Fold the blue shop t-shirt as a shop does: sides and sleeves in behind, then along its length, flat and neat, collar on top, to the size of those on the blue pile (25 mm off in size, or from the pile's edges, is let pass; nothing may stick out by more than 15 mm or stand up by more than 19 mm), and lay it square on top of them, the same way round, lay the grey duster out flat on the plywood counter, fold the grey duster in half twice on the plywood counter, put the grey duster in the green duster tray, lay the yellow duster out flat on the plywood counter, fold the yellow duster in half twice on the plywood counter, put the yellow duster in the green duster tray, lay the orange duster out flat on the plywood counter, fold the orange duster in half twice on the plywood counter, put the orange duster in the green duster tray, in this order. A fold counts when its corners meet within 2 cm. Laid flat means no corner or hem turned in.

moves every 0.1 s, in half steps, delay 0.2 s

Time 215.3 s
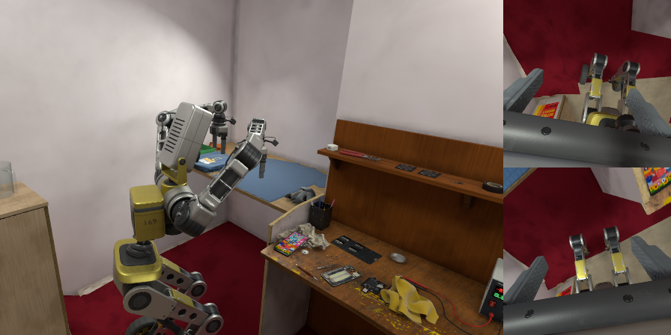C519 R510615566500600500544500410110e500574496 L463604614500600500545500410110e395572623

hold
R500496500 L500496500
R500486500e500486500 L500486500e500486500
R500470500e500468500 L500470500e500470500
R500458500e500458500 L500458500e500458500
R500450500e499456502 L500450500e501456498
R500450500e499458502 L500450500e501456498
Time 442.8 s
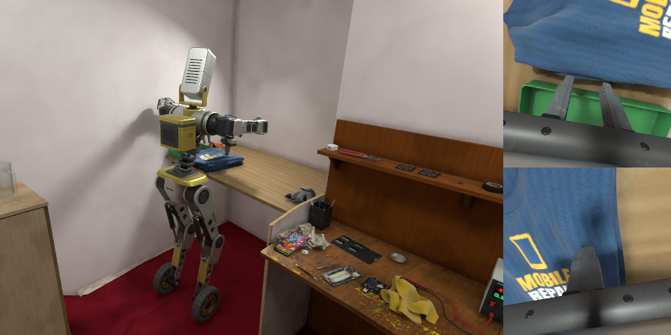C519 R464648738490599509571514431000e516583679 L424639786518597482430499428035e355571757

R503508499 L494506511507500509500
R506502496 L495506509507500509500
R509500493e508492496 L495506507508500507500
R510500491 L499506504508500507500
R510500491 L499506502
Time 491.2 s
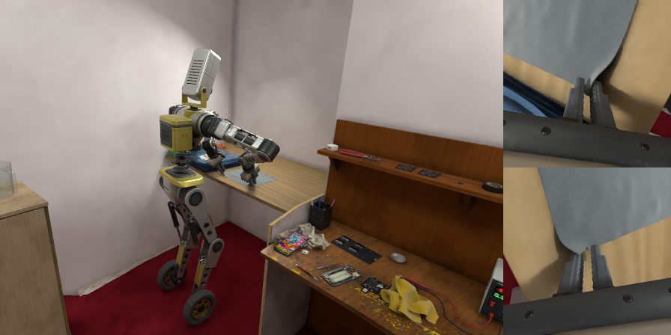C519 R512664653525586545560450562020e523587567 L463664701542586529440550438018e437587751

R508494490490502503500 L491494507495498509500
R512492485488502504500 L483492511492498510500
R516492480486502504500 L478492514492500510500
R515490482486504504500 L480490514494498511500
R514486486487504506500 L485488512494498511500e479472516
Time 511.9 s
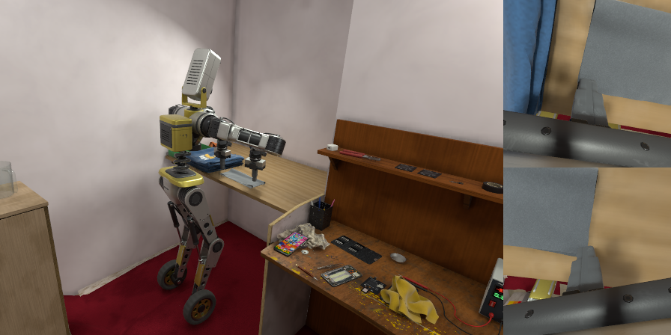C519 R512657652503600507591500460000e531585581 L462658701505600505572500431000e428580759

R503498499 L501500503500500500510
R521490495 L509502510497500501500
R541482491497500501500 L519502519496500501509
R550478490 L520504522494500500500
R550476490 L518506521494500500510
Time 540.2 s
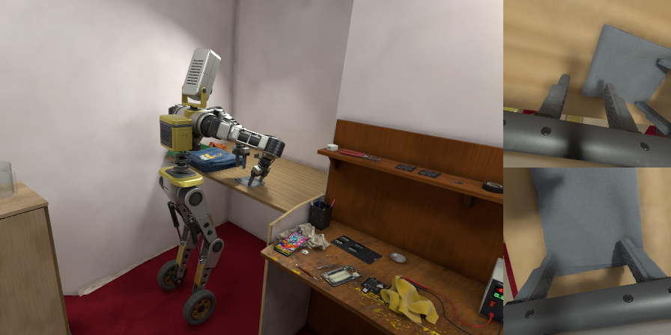C519 R513665662471591528570500572084e530587580 L491650686505600495572493431045e446578744

R508466494
R516472491500500500490
R526474486
R536476481500500500494
R546478478
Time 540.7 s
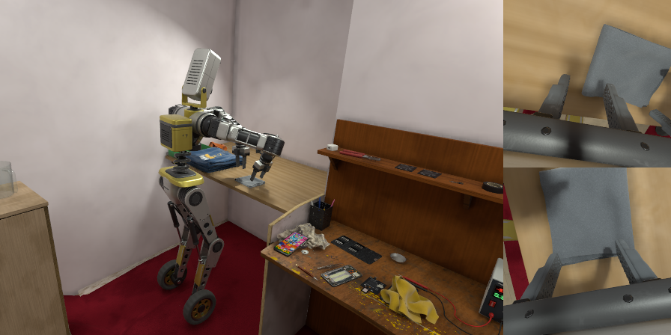C519 R516657660471591528570500572072e529584577 L491650686505600495572493431045e446578744

R554478474500500500494
R559480470
R559482470
R539488480
R515496495
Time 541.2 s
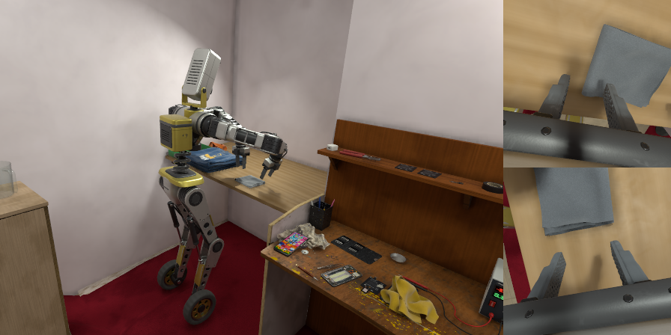C519 R529651653471591528570500572060e526581571 L491650686505600495572493431045e446578744

R502500501
hold
L503504499
L510520497500502500500
L517536493498504499497
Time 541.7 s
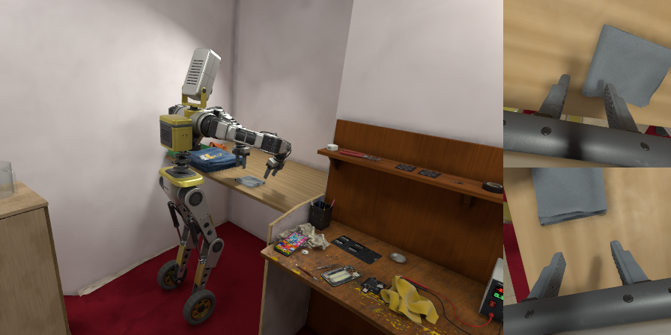C519 R533650651471591528570500572060e526581570 L491650686505600495572493431045e446578744

L520540492498506499500
L517538493499506497500
L513534494499506497500
L508530496
L505524498501502498500
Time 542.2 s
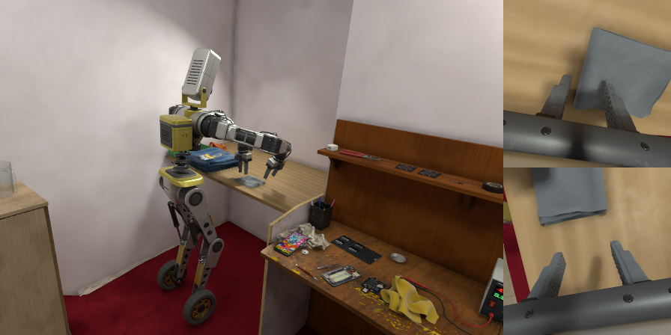C519 R533650651471591528570500572060e526581570 L495659684506600494569492428042e448583741

L503522497
L501518498
L500516500
L500512500
L500510500
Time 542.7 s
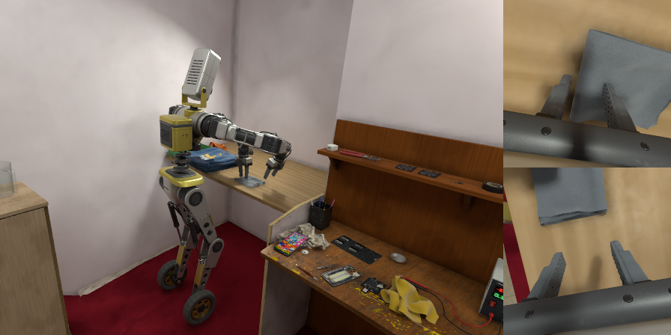C519 R533650651471591528570500572060e526581570 L496665683506600494567491427042e449587739

L500508500
hold
hold
L500504500
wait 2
L500502500
L500502500498500499493e503494499
L503502499e499496502
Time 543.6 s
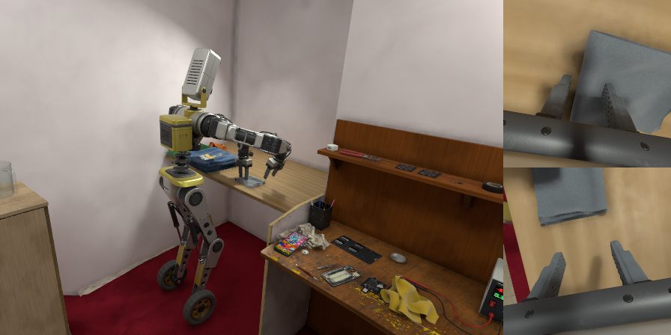C519 R533650651471591528570500572060e526581570 L496667683506600494567491427042e449589739

L506500496497500497493e500502500
L506500494495500496500
L506500494495500496493
L506500494495500496500
L505502493495500496493
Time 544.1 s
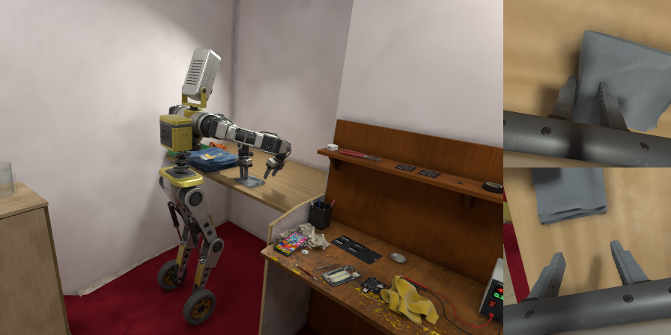C519 R533650651471591528570500572060e526581570 L497667683508599492567489427028e449588739

L505500493497500497500
L506500494497500497494
L506502494495500496500
L504502495495500496495
L501502496497500497495
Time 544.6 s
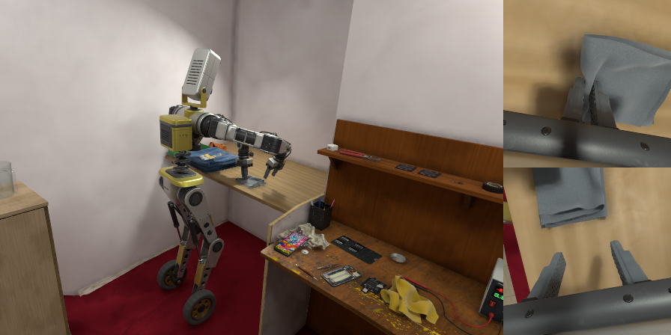C519 R533650651471591528570500572060e526581570 L499666681511599488567484427010e448589740

L502506501497500497500
hold
hold
L499504502502500501490
hold
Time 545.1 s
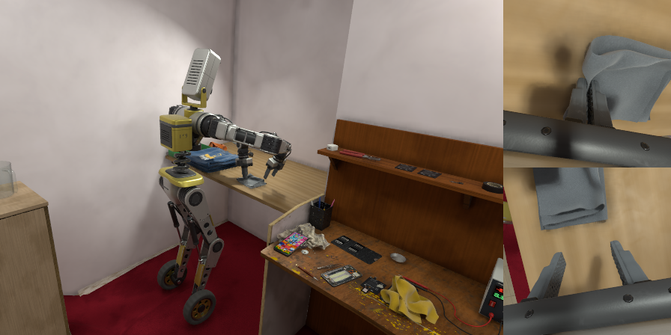C519 R533650651471591528570500572060e526581570 L499666680514598484566479428004e447590741

hold
hold
hold
hold
L499504504505500504510
L499504504508500507515
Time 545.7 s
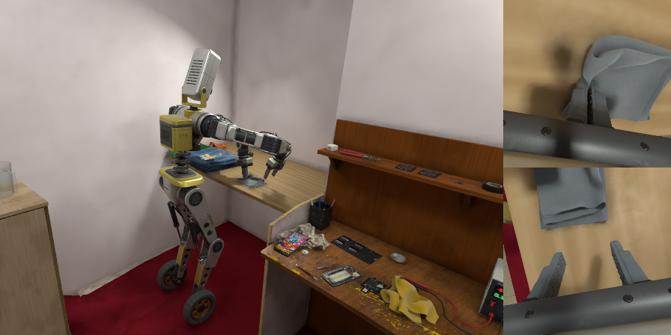C519 R533650651471591528570500572060e526581570 L499666680514598484566479428003e447590741

L497502503509500510500
L494500506509500510509
L493500508510500508500
L493500508510500508509
L493500508507500509500
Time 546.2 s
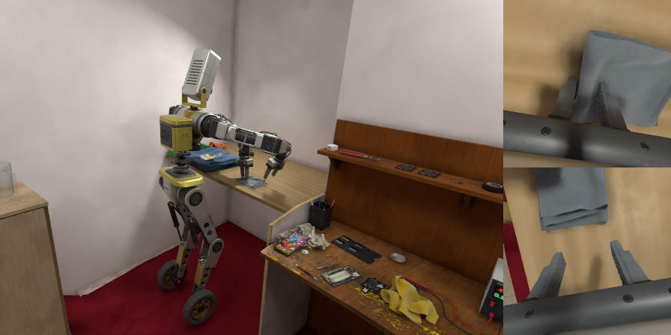C519 R533650651471591528570500572060e526581570 L498667681508599491567488427027e449589738

L493498508507500509509
L494498506510500508500
L494498506508500507500
L496498505504500506500
L499500502
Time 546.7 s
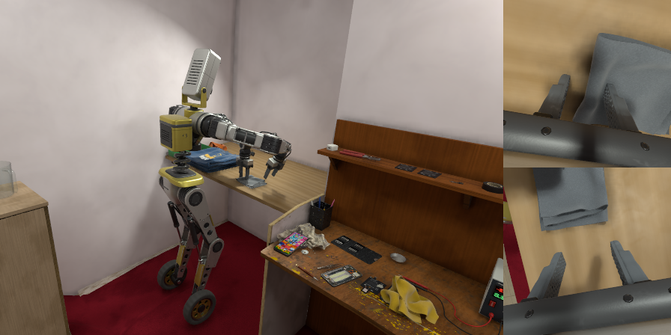C519 R533650651471591528570500572060e526581570 L496666683500600500568500426045e452588735

hold
hold
R489514502497502497503 L500500500
R477528505494504494505e506498508
R474532508493504491500
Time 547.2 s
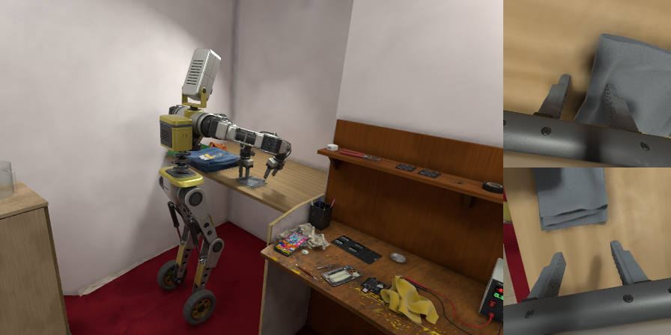C519 R533650651471592528570500571061e526581570 L496666683498600501568502426045e452588734

R478528507493504491500
R479528505492504493500
R482528504492504493505
R486528504490504492500
R490526503492504493500
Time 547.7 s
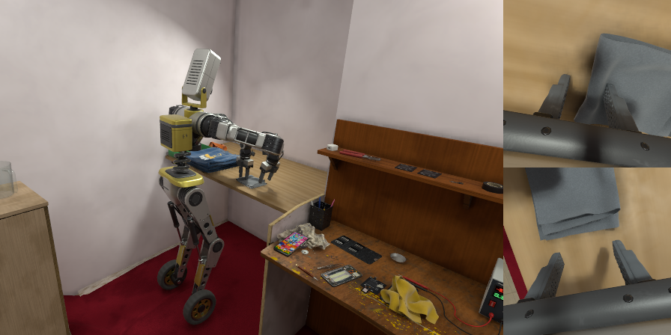C519 R526658653479595522572500569070e528582573 L496666683499600501568502426045e452588735

R495526502496504494500
R497526503
R497522503
R499516502
R497510501
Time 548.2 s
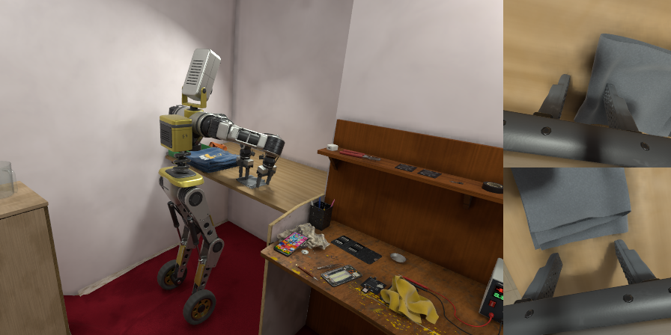C519 R524665654484597518575500567070e529584577 L496666684499600501568502426045e452588735

R497504503
R496502505
R496500505 L500502500
hold
hold
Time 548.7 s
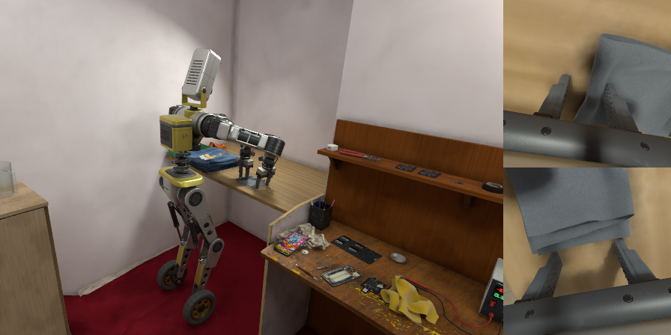C519 R524667655484597518575500567070e530586578 L496666684499600501568502426045e452588735

L501500498
L503500497
L504500495
L504500495
L504500495
L504502495
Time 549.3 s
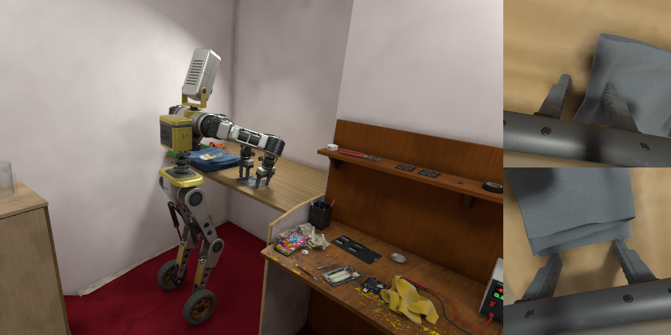C519 R523667655484597518575500567070e530586579 L497666683499600501568502426045e453588734

L506502496e508494490
L506500494e505494493
L507500492
L507500492
L507500492
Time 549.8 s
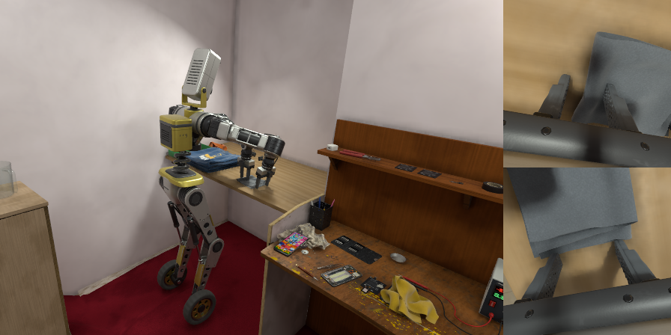C519 R523667655484597518575500567070e530585579 L498666681499600501568502426045e454587732

L508500490
hold
hold
hold
hold
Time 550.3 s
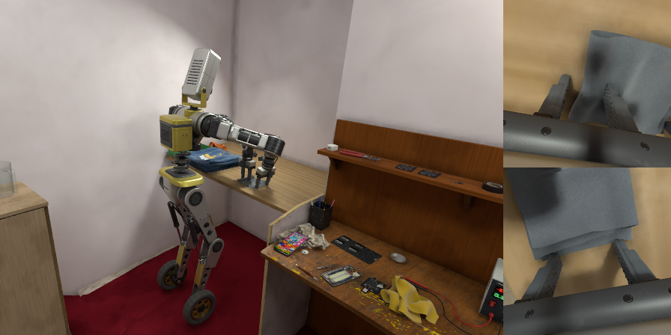C519 R523667655484597518575500567070e530585579 L500666679498600501568502426045e455588730

hold
L503502499
L503502497
L504500495
L506500496
L506500496499500497500
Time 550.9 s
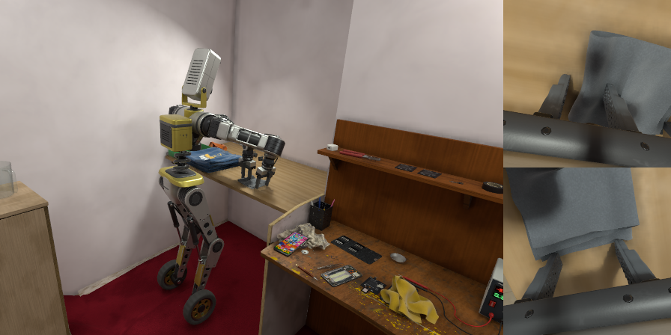C519 R523667655484597518575500567070e530585579 L500667679499600501568502426045e455588729

L504500495
L504500495
L504500495
L504500495
L504500495
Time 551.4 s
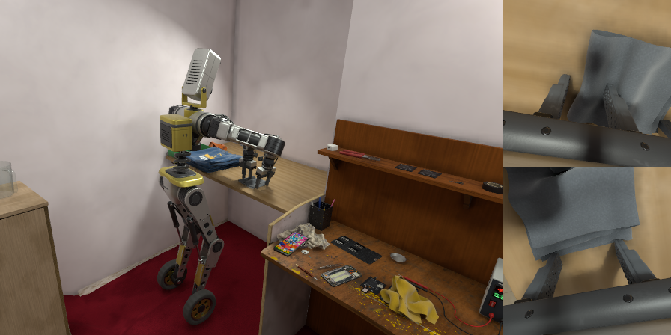C519 R523667655484597518575500567070e530585579 L501666678500600501568501426045e456588728

L504500495
L504500495498500499500
hold
L502502501
hold
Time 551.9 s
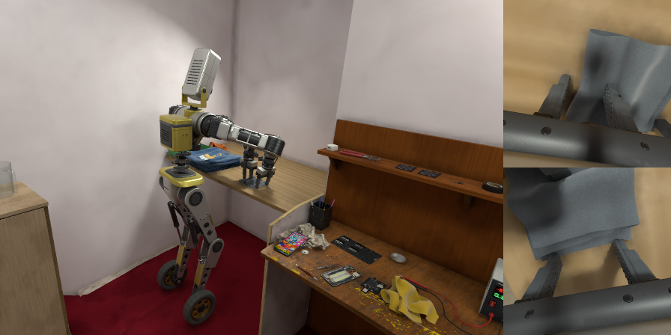C519 R523667655484597518575500567070e530585579 L502666676500600500568500426045e456589727

L500500500
hold
R504492495 L500500500504500501500
R510482491 L499502502505500504500
R512478489 L497502503
R512478489 L494502506
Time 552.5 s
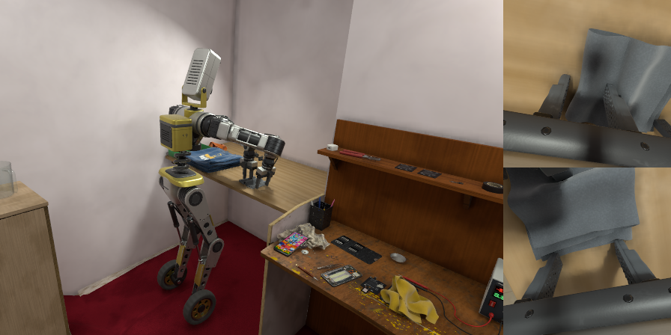C519 R524667655484597518575500567070e530585578 L502667676500600501568501426045e456589727

R514476490 L487502512500498500500
R515476488 L481502517
R518474485498506499500 L477502522502496501500
R520470486498512499500 L474502525
R524466485498514499500 L471502528e482486532
